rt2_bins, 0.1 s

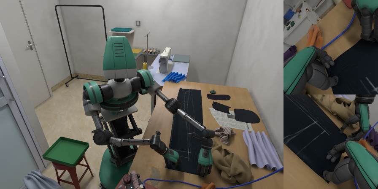R 587 81 816, 1 1 -100, 57 82 1, 30, tips 15 23 125, 24 69 126, 6 69 125, -10 40 66, -21 39 59. L 704 199 816, 0 0 -100, -65 76 0, 30, tips 15 -24 125, 21 -69 126, 4 -69 125, -13 -69 122, -28 -70 109. Base. Camera 1108 -433 1731, -74 44 -51, 51 86 -1

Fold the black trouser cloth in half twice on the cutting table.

0 129 129 128 128 128 128 200 128 129 128 128 127 128 128 127 128 128 128 128 128 128 128 128 129 128 128 128 128 201 128 128 128 128 130 128 128 129 128 128 129 128 128 129 128 128 128 128
